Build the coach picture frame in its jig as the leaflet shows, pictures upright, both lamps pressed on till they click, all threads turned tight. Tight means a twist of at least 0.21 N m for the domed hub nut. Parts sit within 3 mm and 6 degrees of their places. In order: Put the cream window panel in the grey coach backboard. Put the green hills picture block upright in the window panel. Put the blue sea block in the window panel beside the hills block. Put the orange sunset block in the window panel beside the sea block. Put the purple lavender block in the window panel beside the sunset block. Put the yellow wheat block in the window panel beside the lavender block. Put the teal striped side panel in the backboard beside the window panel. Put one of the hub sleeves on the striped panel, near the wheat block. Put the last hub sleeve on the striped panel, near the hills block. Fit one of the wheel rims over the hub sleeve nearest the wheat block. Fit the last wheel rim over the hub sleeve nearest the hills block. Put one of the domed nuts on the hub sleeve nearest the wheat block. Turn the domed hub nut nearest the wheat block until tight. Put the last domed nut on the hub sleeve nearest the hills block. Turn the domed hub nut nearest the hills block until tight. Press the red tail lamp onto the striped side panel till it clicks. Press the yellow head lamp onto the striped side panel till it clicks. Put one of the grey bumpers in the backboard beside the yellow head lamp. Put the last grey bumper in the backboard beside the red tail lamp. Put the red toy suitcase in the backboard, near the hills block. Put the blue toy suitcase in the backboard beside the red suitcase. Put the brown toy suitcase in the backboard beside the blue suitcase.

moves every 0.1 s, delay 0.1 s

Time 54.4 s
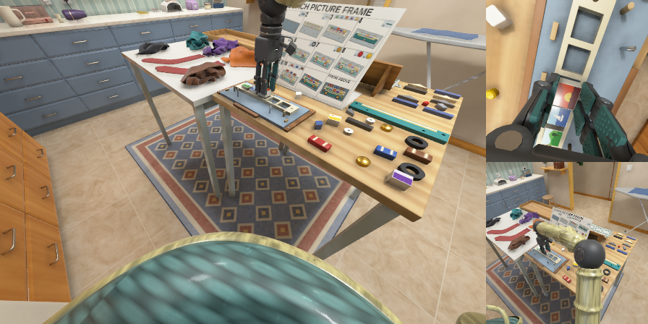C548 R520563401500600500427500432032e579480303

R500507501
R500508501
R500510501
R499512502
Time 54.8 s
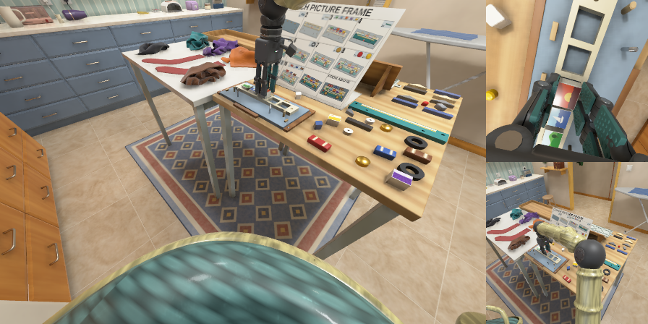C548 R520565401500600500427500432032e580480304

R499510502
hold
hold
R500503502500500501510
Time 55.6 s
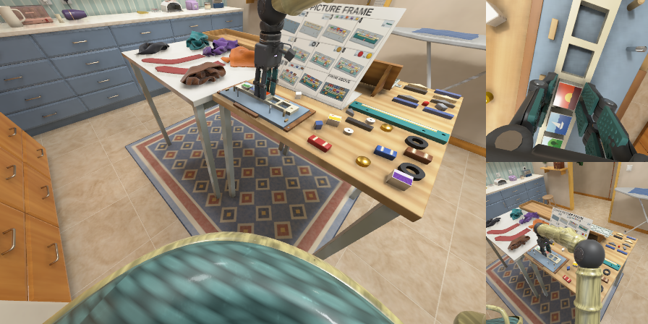C548 R520567401501600500427500432039e579481304

R500490501
R503484497
R508481490e511485480
R517485479500499501500e520482472
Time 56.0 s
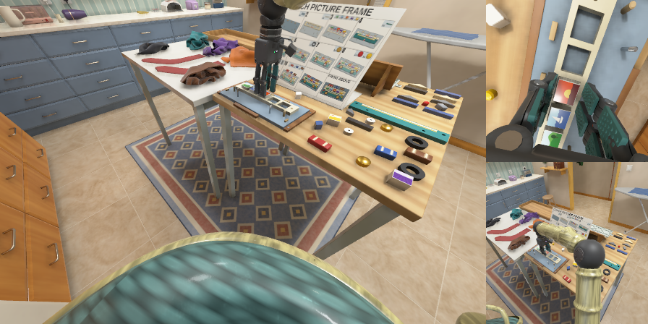C548 R521562400501600500427501432039e581478301

R526493466e528478462
R532499456499498500500e533477454
R535501452e535479450
R536502451499498500500e536482447
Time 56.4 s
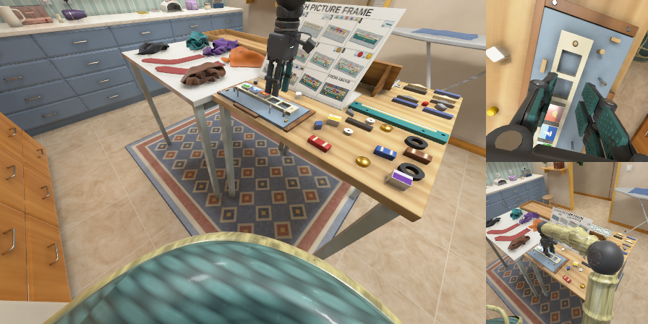C548 R532558384500600500429500430039e595472285

R536501450e536484445
R536501449499498500500e536487444
R536502450e535491443
R537502450499499500500e535494442
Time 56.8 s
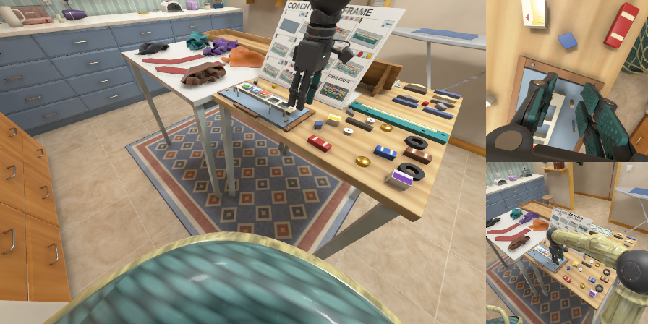C548 R550558360500600501430500428039e612468265

R537501450499498500500e534497440
R537501449e533501439
R536501449499499499500e533505438
R536501450499498499500
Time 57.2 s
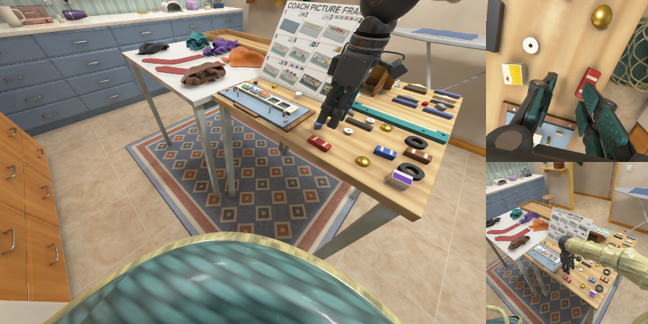C548 R563559340499600501432500427039e627469242

R535501452
R532502456499499500500e534522444
R528502462499499500500e543535455
R524502470e542539466
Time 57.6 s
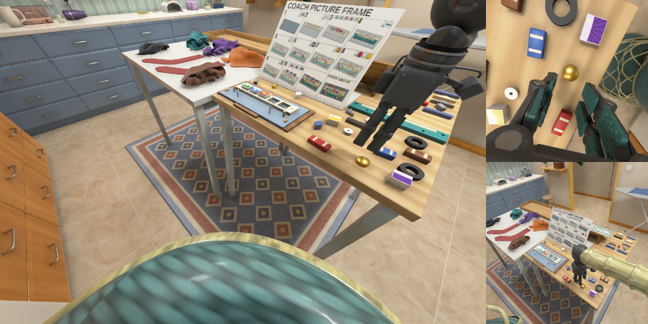C548 R579559318499600501434500425039e644480221

R518501477498499499500e534535476
R510502486e524527486
R505505495e515517494
Re508509497
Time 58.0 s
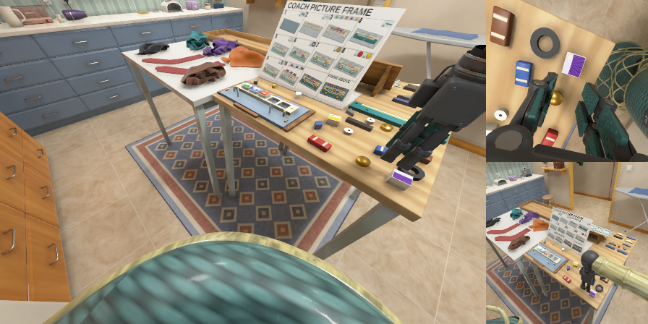C548 R584559311500600500434500425039e655492217

R500503502
hold
hold
hold
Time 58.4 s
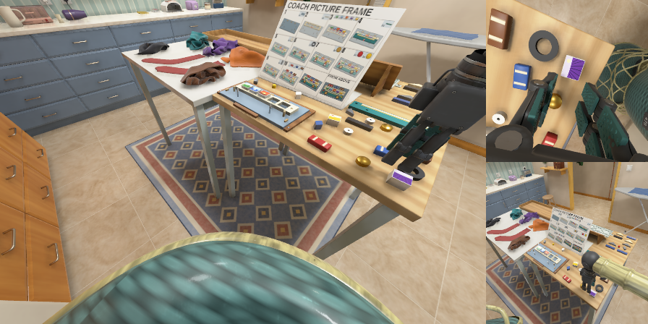C548 R584560311500600500434500425039e656493218

R506505496500500500507e511513489
R512510490e522528486
R515517488e528539487
R513522489e523536488
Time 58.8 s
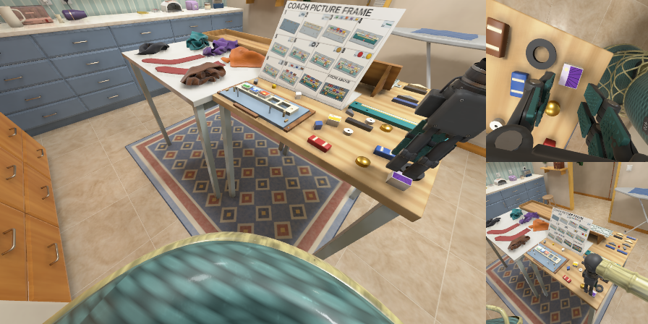C548 R589564307500600500434500425046e664503216

R507521494500501500500e513522490
R502516498500501500460
R500509501499500500460
R500504501499500500460
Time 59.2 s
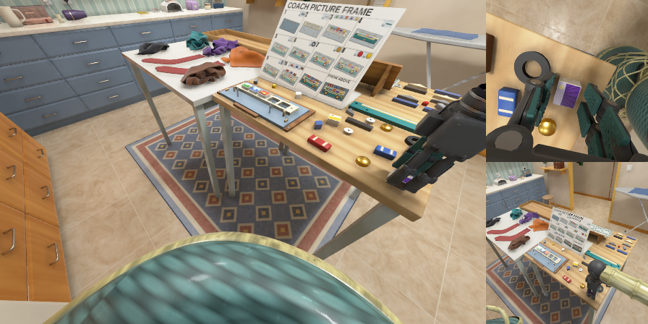C548 R591570306500600500434500425032e667509216

R500501501500500500468
hold
hold
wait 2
R500494501
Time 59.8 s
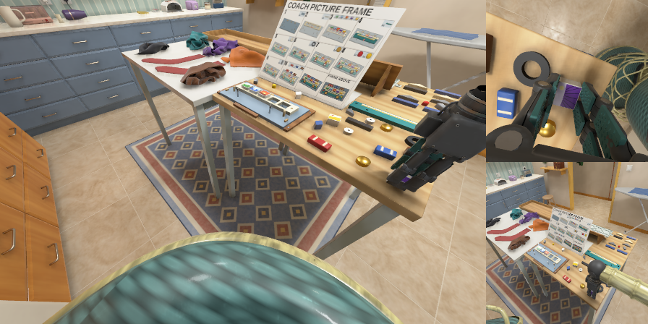C548 R591569306500600500434500425032e667509216

R500486501
R500477501e498497493
R498473504e501502500
R491474515500501500500e495492512
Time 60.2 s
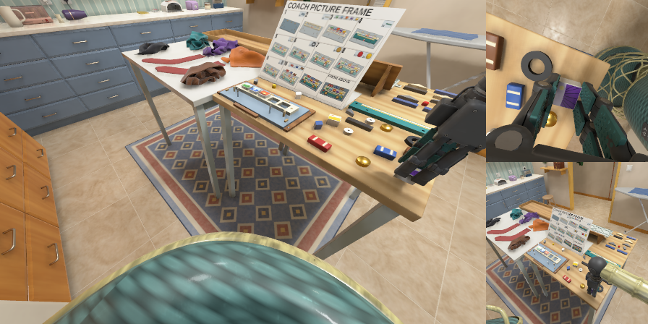C548 R590559307500600500434500425032e667508216

R482479528e485477523
R472488540499501500500e477467536
R466498547500501500500e473467544
R465502551501502500500e471471546
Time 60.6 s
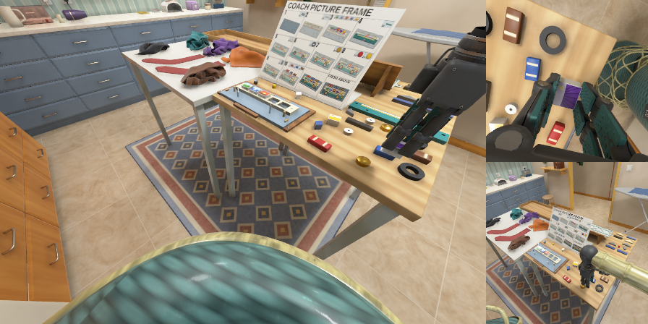C548 R578554324500600499432500426032e658497233

R465502551e470475546
R465502551501501501500e469478545
R465502551501502501500e468481544
R465502550e466485543
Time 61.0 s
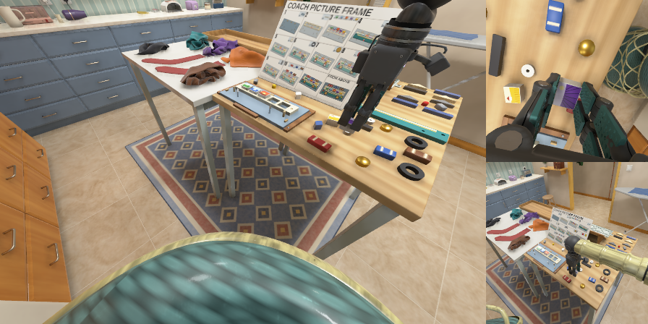C548 R564554342500600499431500428032e644488256

R465502551501501500500e463484541
R465502551501502500500e458483537
R465502551
R465502551501501501500
